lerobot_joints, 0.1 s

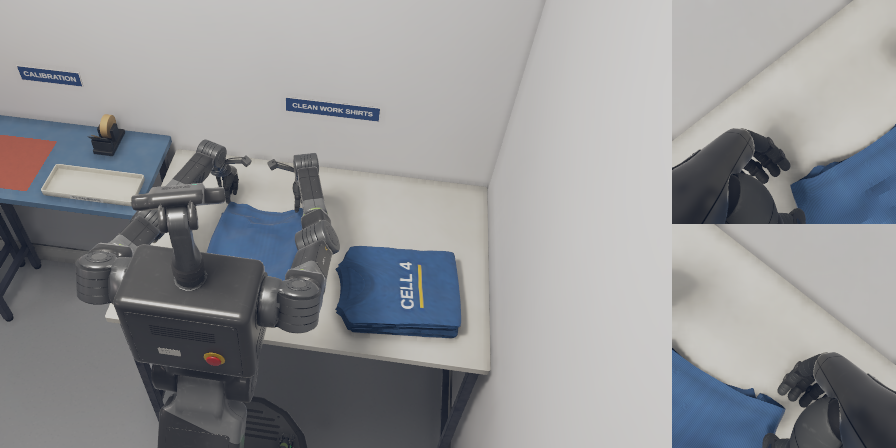R joints 62 2 -35 35 30 -72 18, 643 -110 860, -32 7 -95, 95 3 -32, 44, tips 15 19 124, 21 77 125, 4 79 125, -13 78 122, -28 81 109. L joints 62 2 -35 35 30 -72 19, 643 113 859, -32 -7 -95, -95 2 32, 44, tips 15 -20 124, 21 -78 125, 4 -79 125, -13 -78 122, -28 -81 109. Torso joints 349. Base. Camera -773 -375 2444, 65 6 -76, 14 -99 4
{"right_j1.pos": 62.5, "right_j2.pos": 2.0, "right_j3.pos": -35.1, "right_j4.pos": 34.8, "right_j5.pos": 29.8, "right_j6.pos": -72.0, "right_j7.pos": 17.8, "right_grip.pos": 46, "right_thumb_x.pos": 15.1, "right_thumb_y.pos": 18.8, "right_thumb_z.pos": 123.7, "right_index_x.pos": 20.9, "right_index_y.pos": 77.2, "right_index_z.pos": 125.0, "right_middle_x.pos": 3.9, "right_middle_y.pos": 78.8, "right_middle_z.pos": 125.1, "right_ring_x.pos": -12.6, "right_ring_y.pos": 78.4, "right_ring_z.pos": 121.6, "right_little_x.pos": -27.6, "right_little_y.pos": 80.9, "right_little_z.pos": 108.8, "left_j1.pos": 62.4, "left_j2.pos": 2.2, "left_j3.pos": -35.4, "left_j4.pos": 35.0, "left_j5.pos": 29.7, "left_j6.pos": -72.1, "left_j7.pos": 18.6, "left_grip.pos": 46, "left_thumb_x.pos": 15.2, "left_thumb_y.pos": -19.5, "left_thumb_z.pos": 124.2, "left_index_x.pos": 21.0, "left_index_y.pos": -78.2, "left_index_z.pos": 125.3, "left_middle_x.pos": 4.4, "left_middle_y.pos": -79.4, "left_middle_z.pos": 125.2, "left_ring_x.pos": -12.9, "left_ring_y.pos": -78.4, "left_ring_z.pos": 121.5, "left_little_x.pos": -27.8, "left_little_y.pos": -80.8, "left_little_z.pos": 109.5, "t1.pos": 348.6, "forward.pos": 0.0, "left.pos": 0.0, "turn_left.pos": 0.0}

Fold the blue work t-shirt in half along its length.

{"right_j1.pos": 64.8, "right_j2.pos": -0.8, "right_j3.pos": -34.7, "right_j4.pos": 24.8, "right_j5.pos": 30.3, "right_j6.pos": -67.4, "right_j7.pos": 14.8, "right_grip.pos": 47, "right_thumb_x.pos": 15.1, "right_thumb_y.pos": 16.6, "right_thumb_z.pos": 124.5, "right_index_x.pos": 20.9, "right_index_y.pos": 76.2, "right_index_z.pos": 125.5, "right_middle_x.pos": 3.9, "right_middle_y.pos": 76.7, "right_middle_z.pos": 125.2, "right_ring_x.pos": -12.6, "right_ring_y.pos": 77.7, "right_ring_z.pos": 121.5, "right_little_x.pos": -27.6, "right_little_y.pos": 79.4, "right_little_z.pos": 108.8, "left_j1.pos": 64.4, "left_j2.pos": -0.2, "left_j3.pos": -35.0, "left_j4.pos": 25.8, "left_j5.pos": 30.2, "left_j6.pos": -67.8, "left_j7.pos": 15.9, "left_grip.pos": 47, "left_thumb_x.pos": 15.2, "left_thumb_y.pos": -16.8, "left_thumb_z.pos": 124.2, "left_index_x.pos": 21.0, "left_index_y.pos": -76.8, "left_index_z.pos": 125.3, "left_middle_x.pos": 4.4, "left_middle_y.pos": -77.6, "left_middle_z.pos": 125.4, "left_ring_x.pos": -13.0, "left_ring_y.pos": -78.1, "left_ring_z.pos": 121.5, "left_little_x.pos": -27.8, "left_little_y.pos": -79.3, "left_little_z.pos": 109.5, "t1.pos": 348.5, "forward.pos": -0.2, "left.pos": 0.0, "turn_left.pos": 0.0}
